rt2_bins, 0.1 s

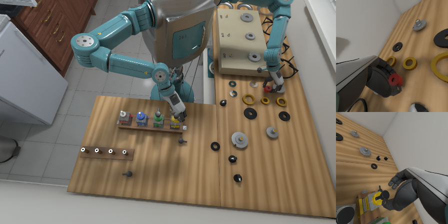R 485 -274 192, 0 0 -100, 100 10 0, 42, tips 15 18 124, 24 75 125, 7 75 125. L 550 354 39, 0 0 -100, -95 -32 0, 32, tips 16 -23 124, 23 -70 126, 5 -70 125. Base. Camera 748 -469 893, -37 21 -90, 48 88 1

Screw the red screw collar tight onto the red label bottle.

0 135 128 130 128 128 104 145 128 128 128 128 128 128 128 128 128 126 121 143 128 128 126 210 128 128 128 128 128 128 128 128 128 128 128 128
